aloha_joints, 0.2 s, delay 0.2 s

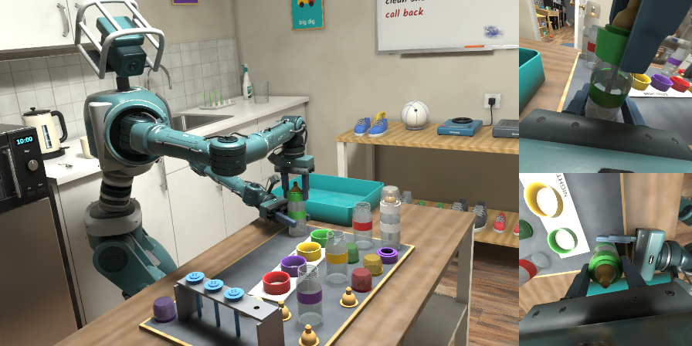R joints 78 53 -79 98 83 -93 2, 477 -272 938, -1 -1 -100, -67 74 0, 53. L joints 45 -7 -81 62 -31 -8 -104, 481 -280 859, 46 -87 -19, -88 -47 1, 52. Torso joints 398. Base. Camera 50 -1553 1421, 23 93 -29, 96 -26 -8
[0.781, -0.127, -1.412, 1.080, -0.535, -0.132, -1.812, 0.48, 1.369, 0.923, -1.385, 1.705, 1.451, -1.623, 0.032, 0.48, 0.398, 0.000, 0.000, 0.000]

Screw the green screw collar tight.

[0.791, -0.125, -1.423, 1.085, -0.521, -0.138, -1.806, 0.42, 1.347, 0.921, -1.357, 1.707, 1.435, -1.633, 0.966, 0.43, 0.397, 0.000, 0.000, 0.000]
